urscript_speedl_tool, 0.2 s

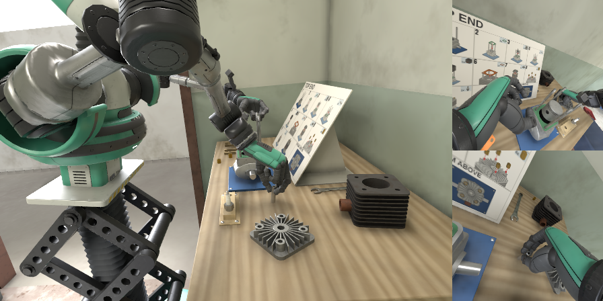R 94 305 607, 0 100 0, 96 0 -27, 1, tips 16 40 123, 23 54 125, 6 57 124, -10 40 62, -21 39 56. L 76 174 893, -16 47 -87, -98 1 18, 13, tips 17 -27 106, 17 -67 108, 6 -44 74, -10 -40 66, -22 -39 59. Base. Camera 347, -3 30 95, 100 9 0

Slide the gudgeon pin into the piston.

speedl(in_tool([0.000, 0.000, 0.000, 0.00, 0.00, 0.00]), a=5) # right
rq_move(255) # right
set_thumb([-0.004, -0.017, 0.007]) # right
set_index([0.000, 0.007, 0.003]) # right
set_middle([-0.002, 0.005, 0.004]) # right
set_ring([0.000, 0.000, -0.012]) # right
set_little([-0.002, 0.005, -0.007]) # right
speedl(in_tool([0.000, 0.000, 0.000, 0.00, 0.00, 0.00]), a=5) # left
rq_move(220) # left
set_thumb([0.000, 0.000, 0.000]) # left
set_index([0.000, 0.000, 0.000]) # left
set_middle([0.000, 0.000, 0.000]) # left
set_ring([0.000, 0.000, 0.000]) # left
set_little([0.000, 0.000, 0.000]) # left
set_base([0.000, 0.000, 0.00])
